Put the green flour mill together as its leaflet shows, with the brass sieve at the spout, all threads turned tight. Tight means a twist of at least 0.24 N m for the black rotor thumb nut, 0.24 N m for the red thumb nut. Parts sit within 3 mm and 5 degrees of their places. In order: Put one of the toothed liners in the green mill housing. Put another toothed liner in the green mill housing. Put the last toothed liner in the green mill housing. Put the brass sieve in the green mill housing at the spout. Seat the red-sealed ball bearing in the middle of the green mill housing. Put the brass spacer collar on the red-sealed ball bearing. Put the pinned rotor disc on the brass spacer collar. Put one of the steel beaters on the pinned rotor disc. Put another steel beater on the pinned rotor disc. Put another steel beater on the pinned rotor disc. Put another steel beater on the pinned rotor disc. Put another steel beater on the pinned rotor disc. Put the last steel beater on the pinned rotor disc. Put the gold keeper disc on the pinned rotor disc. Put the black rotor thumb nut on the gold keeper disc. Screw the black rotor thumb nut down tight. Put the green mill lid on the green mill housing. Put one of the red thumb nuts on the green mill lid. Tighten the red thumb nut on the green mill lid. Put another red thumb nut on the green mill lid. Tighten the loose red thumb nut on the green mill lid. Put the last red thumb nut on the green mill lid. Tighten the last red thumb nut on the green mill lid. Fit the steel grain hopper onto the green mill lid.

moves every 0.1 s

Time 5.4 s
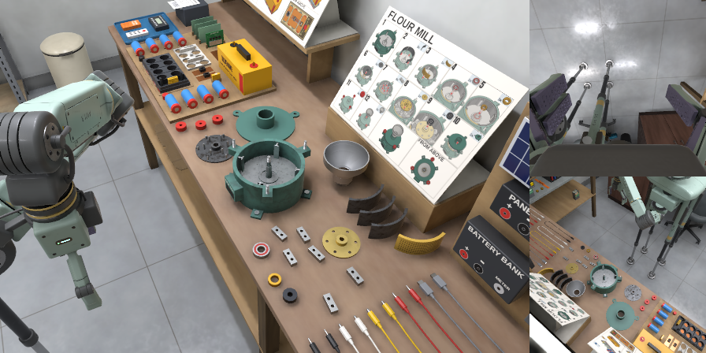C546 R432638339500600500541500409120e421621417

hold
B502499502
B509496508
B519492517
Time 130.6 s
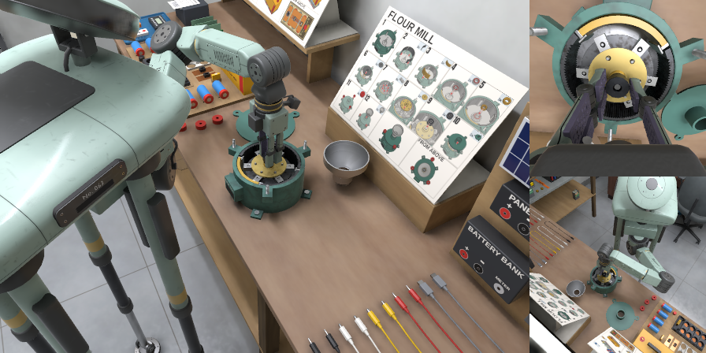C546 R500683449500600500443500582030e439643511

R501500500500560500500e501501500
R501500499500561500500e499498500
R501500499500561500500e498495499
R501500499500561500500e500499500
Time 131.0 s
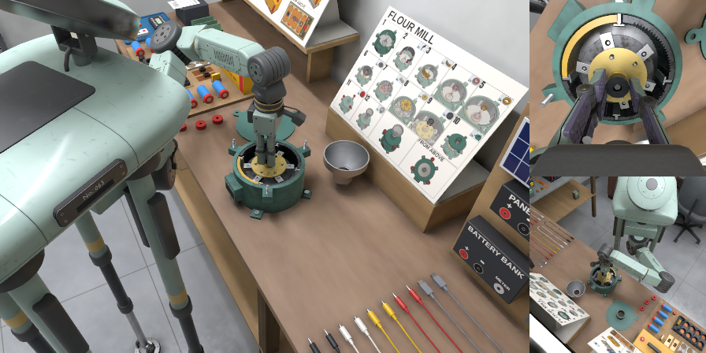C546 R500683449500600500539500592030e439643511

R501500499500561500500e501500500
R501500499500560500500e501500500
R501500498500560500500e500500501
R500500498499561500500e499499500
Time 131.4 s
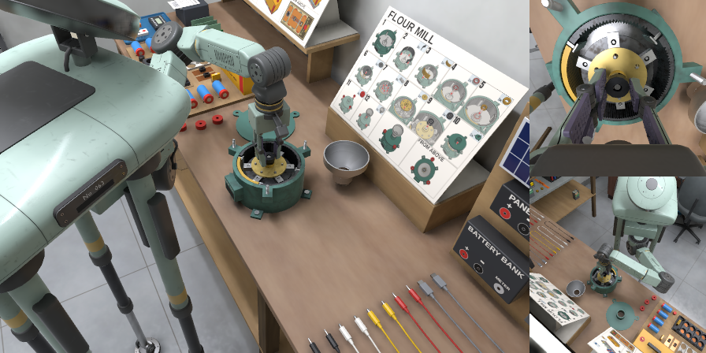C546 R500683449500600501596500527030e439643511

R500500498499560500500e499500500
R500500498500560500500e500500500
R500500498500561500500e500500500
R500500499500560500500e499499500
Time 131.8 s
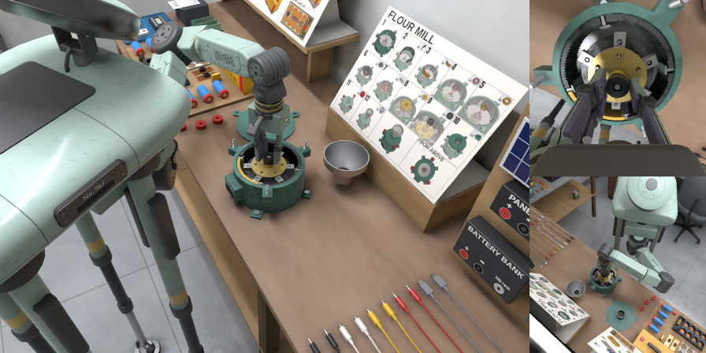C546 R501683449500600501581500441030e439643511

R500500499500559500500e500501501
R499500499500560500500e500501500
R499500499500561501500e500499500
R499500499500560501500e504506502
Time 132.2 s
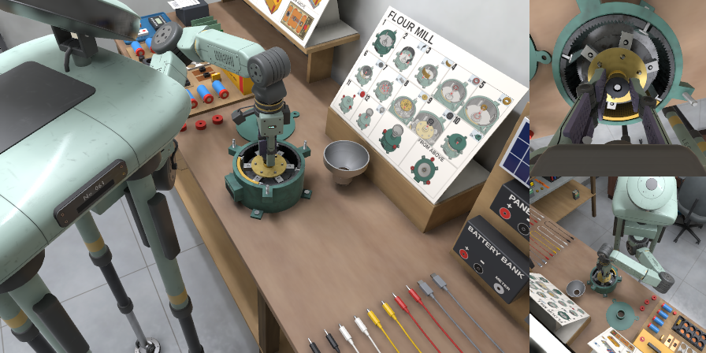C546 R501683449500600500506500400030e439643511

R499500499500560500500e504507502
R500500500500548500500e504506501
R500500500500523500500
R500500500500506500500
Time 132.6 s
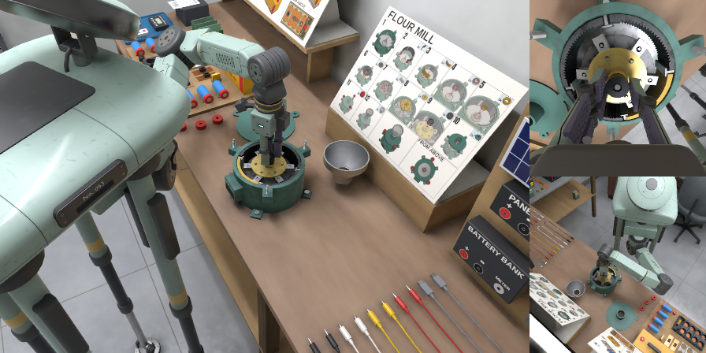C546 R501683449500600500454500411030e441646512

hold
hold
R500500500500500500510
hold
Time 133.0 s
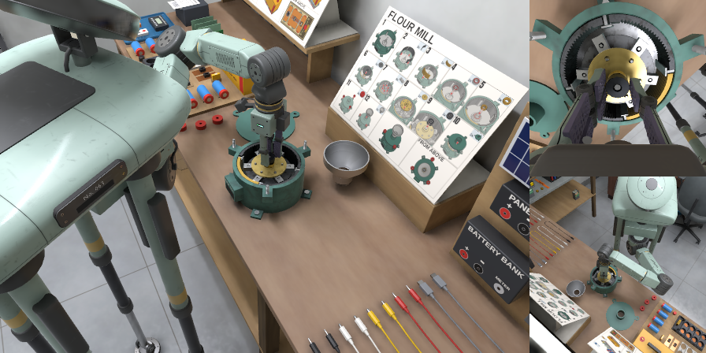C546 R501683449500600500453500412034e441646512

hold
hold
R500500500500488500500
R500500500500466500500
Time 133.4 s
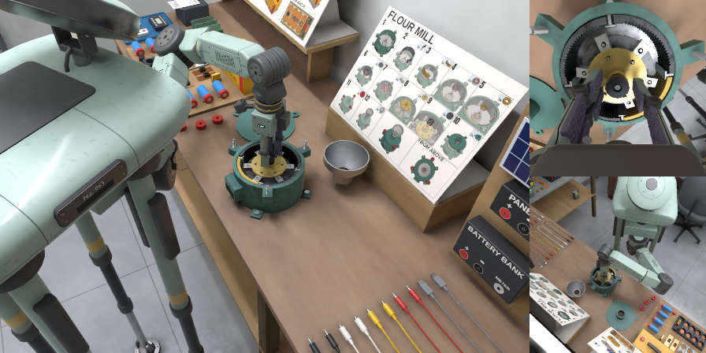C546 R501683449500600500465500406041e440645512

R499500500500450500500e481467490
R500500500500444500500
R500500500500445500500e489480492
R500500500500444500500e497497499
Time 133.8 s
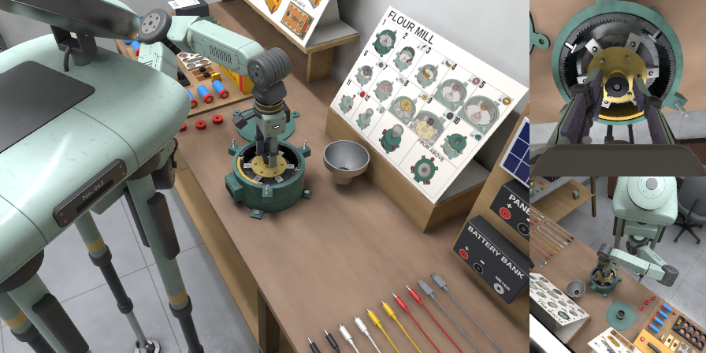C546 R500683449500600501535501406041e433633508

R500500500499444500500e499501500
R500499500499444499500e496498499
R500500500500445500500e499500500
R500500500500444500500e502503501
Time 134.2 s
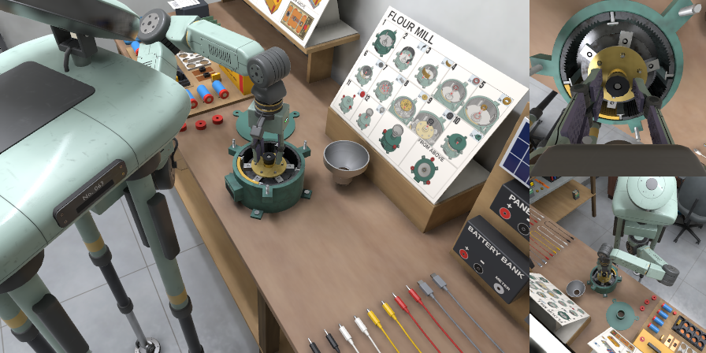C546 R500683449500600500596500473041e433633508

R500500500500444500500e502504502
R500500500500445500500e500499500
R500500500500445500500e498497499
R500500500500443500500e498497499
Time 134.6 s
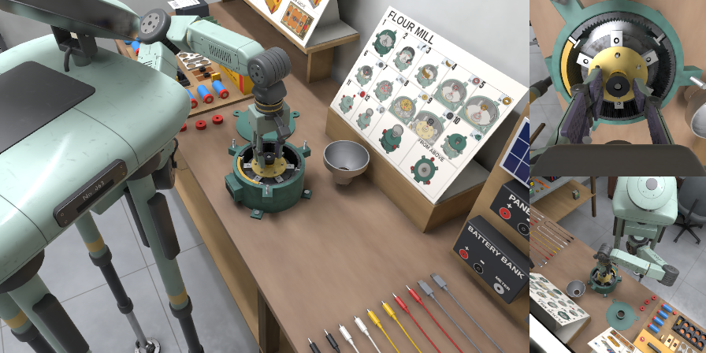C546 R500683449500600500585500553041e433633508

R500500500500444500500e500501501
R500500500500444500500e502505503
R500500500500445500500e501503501
R500500500500444500500e498498499
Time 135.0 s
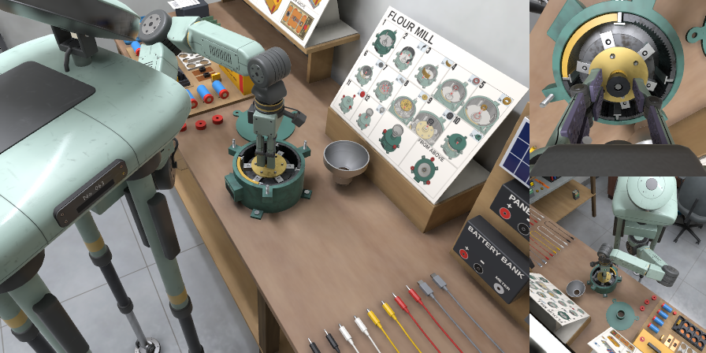C546 R500683449500600500518500598041e433634508

R500500500500445500500e498497499
R500500500500445500500e500499500
R500500500500444500500e502505503
R500500500500444500500e502504502
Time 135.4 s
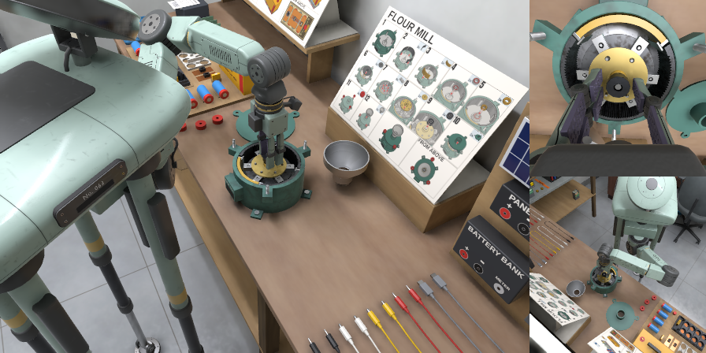C546 R500683449500600500440500580041e433634508

R500500500500445500500e499498499
R500500500500444500500e498496498
R500500500500444500500e500500500
R500500500500444500500e497495498
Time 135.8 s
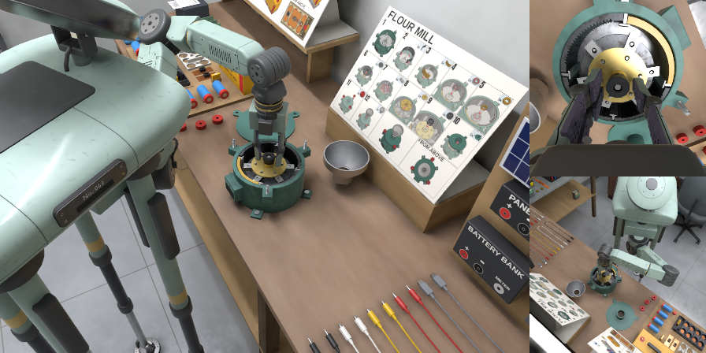C546 R500683449500600500400500510041e433633508

R500500500500457500460e496494497
R500500500500478500500
hold
hold
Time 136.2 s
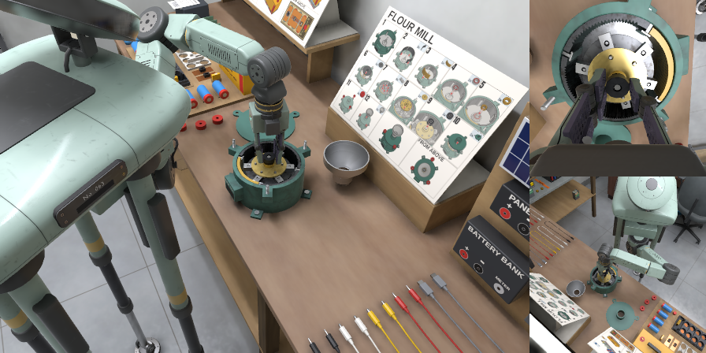C546 R500683449500600500402500480031e432631507

hold
hold
R500500500500514500500
R500500500500537500500e514524511
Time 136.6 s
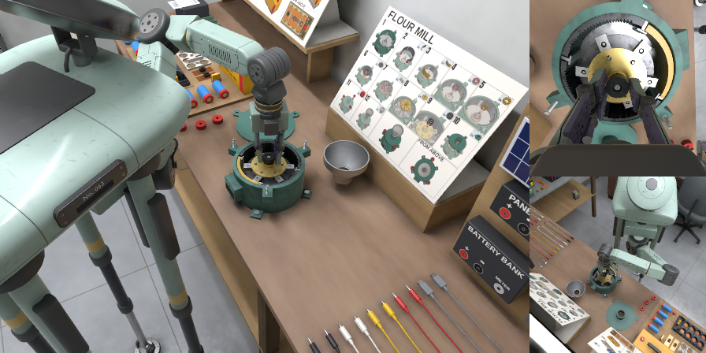C546 R500683449500600500400500495030e433632508

R501500500500554500500
R501500500500560500500e516526509
R501500500500560500500e506511503
R501500500500560500500e504507502
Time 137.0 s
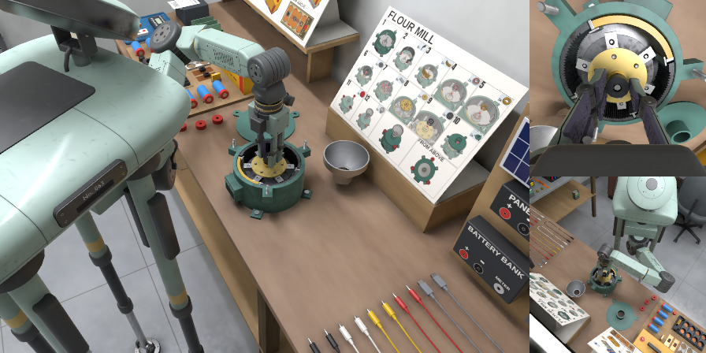C546 R500683449500600500432500573030e438642511

R501500500500561500500e502504502
R501500499500561500500e500499500
R501500499500560500500e498496499
R501500499500560500500e498496499
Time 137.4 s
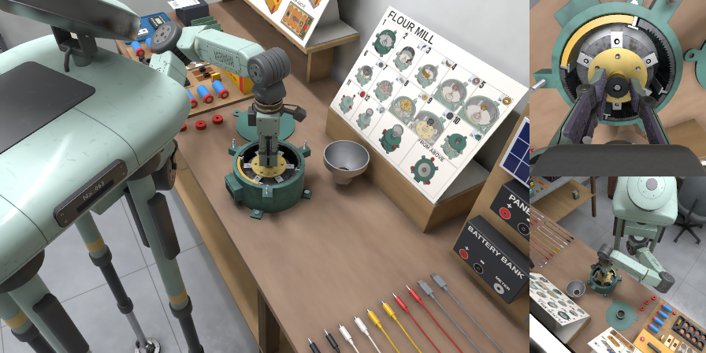C546 R500683449500600500515500599030e439643511

R501500499500560500500e501501501
R501500499500561500500e503503501
R501500499500560500500e500499500
R501500498500561500500e499496499
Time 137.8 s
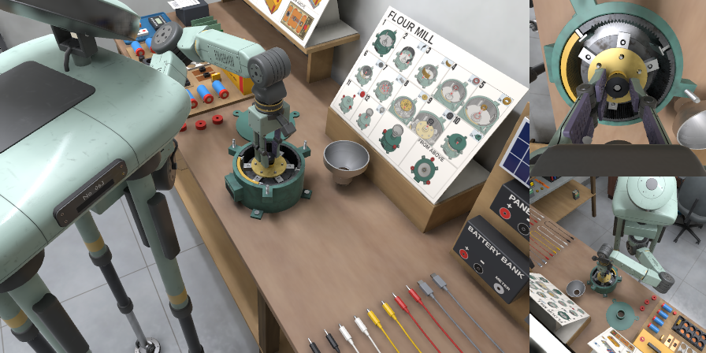C546 R500683449500600500581500559030e439643512

R500500498500560500500e497495499
R500500498499561500500e500501500
R500500498499562500500e501503501
R500500498500561500500e501502501
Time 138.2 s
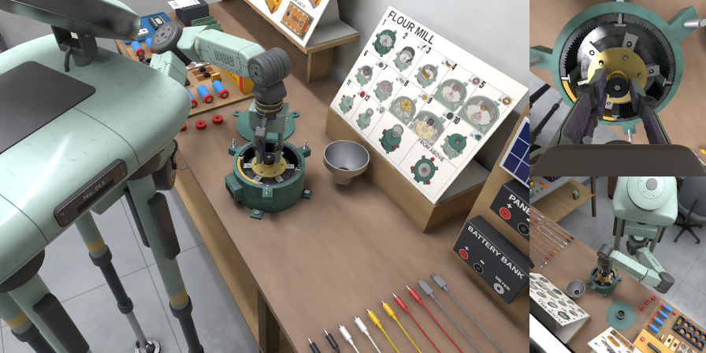C546 R501683449500600500593500464030e439643512

R500500499500560500500e500499500
R500500499500561500500e500500500
R499500499500562500500e499500500
R499500499500561500500e499499499
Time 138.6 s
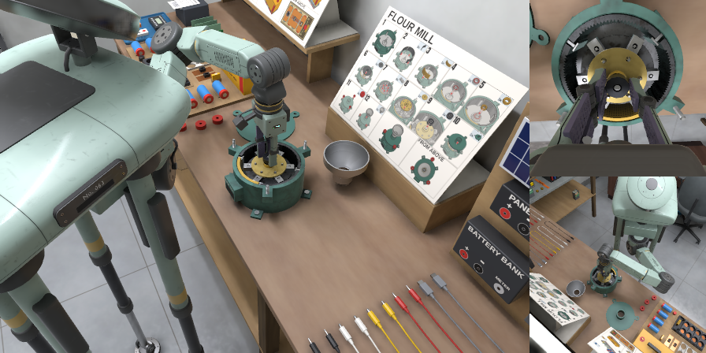C546 R501683449501600500529500404030e439644512

R499500499500561501500e502501500
R500500499500561501500
R500500500500547500500
R500500500500522500500e507511502
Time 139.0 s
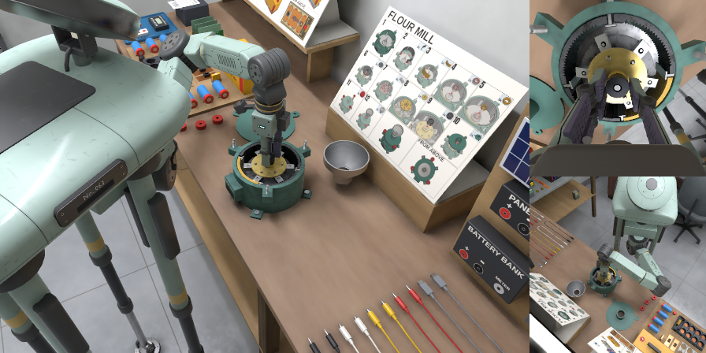C546 R501683449500600500456500410030e443650513

hold
hold
R500500500500500500510
hold
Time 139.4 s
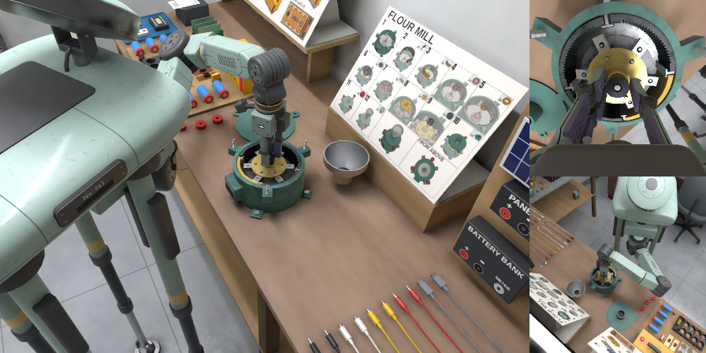C546 R501683449500600500455500411035e443650513

hold
hold
R500500500500496500500e497493498
R500500500500477500500e486477495
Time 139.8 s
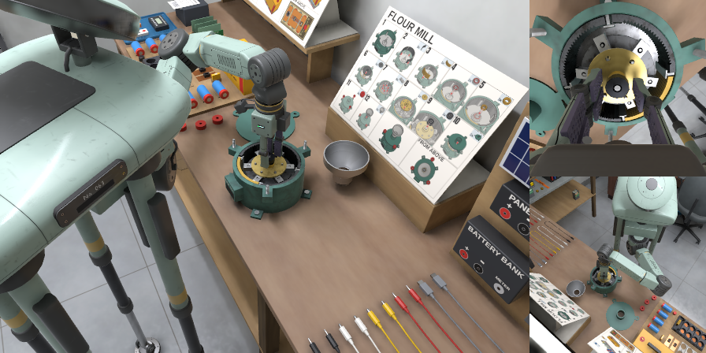C546 R501683449500600500460500408040e442649513

R499500500500456500500
R499500500500446500500e478464489
R500500500500444500500
R500499500499445500500e490484494
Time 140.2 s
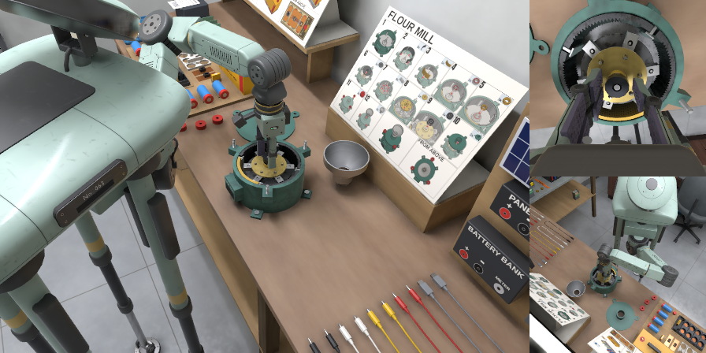C546 R500683449500600501537501407040e434634508

R500499500499446499500e497498499
R501500500500445499500e499500500
R500500500500444500500e500500500
R500500500499445500500e499502501
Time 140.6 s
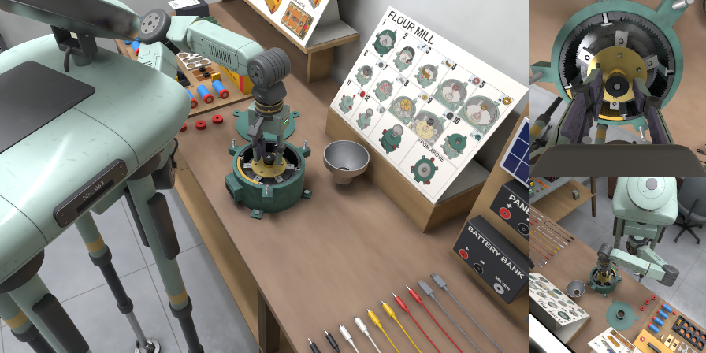C546 R501683449500600500593500463040e433633508

R500500500499445500500e502505502
R500500500500444500500e501502501
R500500500500445500500e500498499
R500500500500445500500e500500500
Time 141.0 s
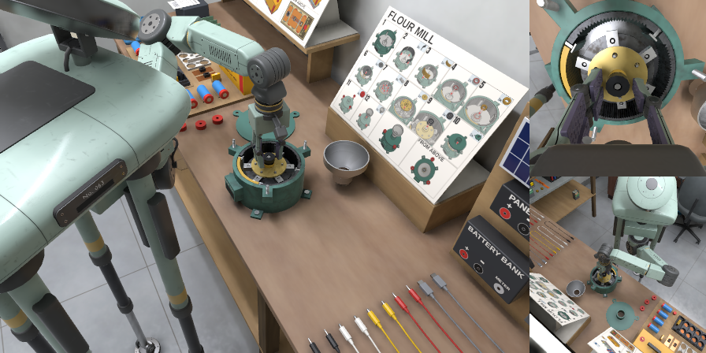C546 R501683449500600500590500543040e433633508

R500500500500445500500e501501500
R500500500500444500500e499498499
R500500500500444500500e498496499
R500500500500445500500e500500500
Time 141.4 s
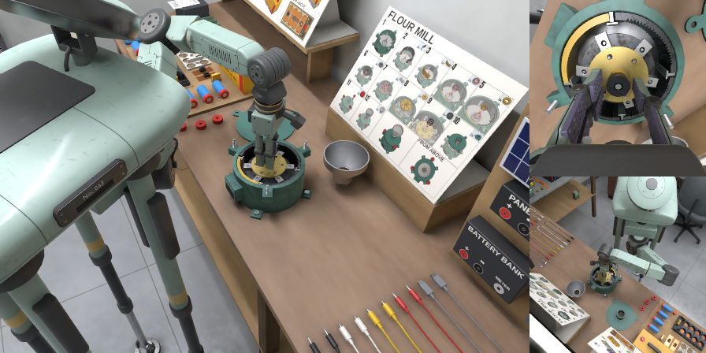C546 R501683449500600500529500596040e433633508

R500500500500444500500e502504502
R500500500500444500500e502504502
R500500500500445500500e499500501
R500500500500444500500e498497499
